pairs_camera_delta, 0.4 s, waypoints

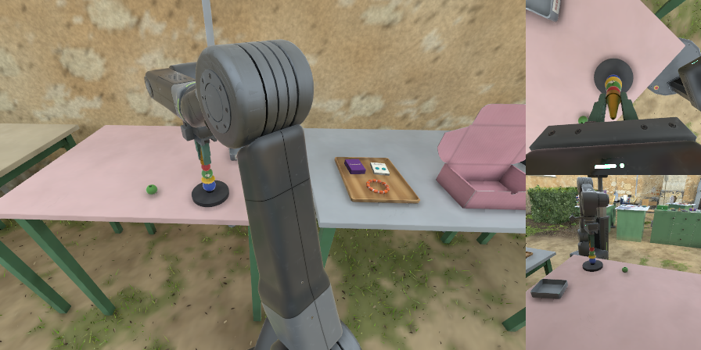R -176 -51 684, 0 80 60, 62 47 -63, 25. Base. Camera 510, 0 -81 -59

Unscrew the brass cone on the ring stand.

position x=-1 y=+1 z=+0 rotation rx=+0.0 ry=-39.3 rz=-29.0 grip=-11 | base forward=+1 left=+0 turn_left=+0.0
